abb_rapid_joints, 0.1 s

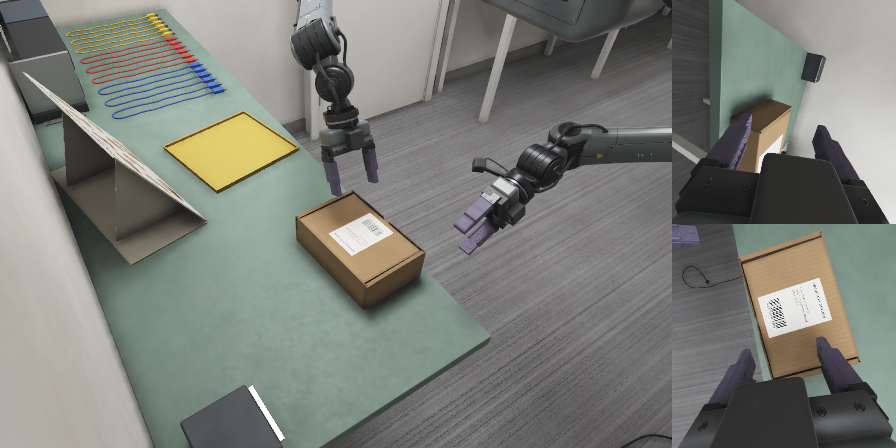R joints 52 37 -75 103 -62 -17 53, 412 -48 967, 2 45 -89, 100 -3 1, 80. L joints -34 27 -46 121 55 -12 95, 310 181 954, 91 7 -42, 42 3 91, 80. Torso joints 572. Base. Camera 891 580 1622, -41 -59 -70, -84 54 3
T_ROB_R: MoveAbsJ [52.0,37.2,-75.4,103.4,-62.1,-17.1,52.6], vmax, fine, tool0;
T_ROB_R: g_MoveTo 80.1;
T_ROB_L: MoveAbsJ [-34.0,27.3,-45.7,120.9,54.6,-12.2,94.8], vmax, fine, tool0;
T_ROB_L: g_MoveTo 79.9;
Set_torso [571.6];
Set_base [0.0,0.0,0.0];

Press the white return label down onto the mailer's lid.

T_ROB_R: MoveAbsJ [48.5,47.2,-72.2,109.5,-58.2,-13.8,51.6], vmax, fine, tool0;
T_ROB_L: MoveAbsJ [-34.0,27.2,-45.7,120.8,54.7,-12.1,94.7], vmax, fine, tool0;
Set_base [-0.1,0.1,0.0];
